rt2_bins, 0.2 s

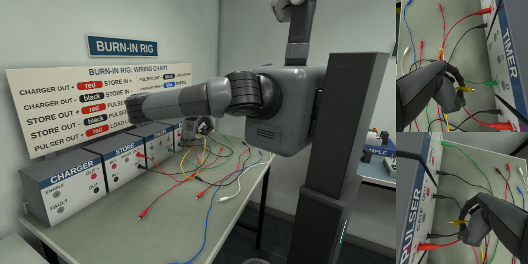R 554 -65 100, 25 54 -80, -15 -80 -58, 0, tips 14 32 108, 24 52 110, 6 45 64, -14 42 57. L 508 64 104, 49 -34 -80, 54 -60 59, 0, tips 14 -36 106, 25 -55 109, 6 -45 63, -14 -43 56. Base. Camera -243 677 495, 69 -64 -33, -68 -73 0

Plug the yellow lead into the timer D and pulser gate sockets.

0 131 128 126 129 128 129 255 128 128 128 128 128 128 128 128 128 128 128 128 135 127 124 128 127 126 255 127 130 130 128 125 130 128 128 128 128 128 128 128 128 128
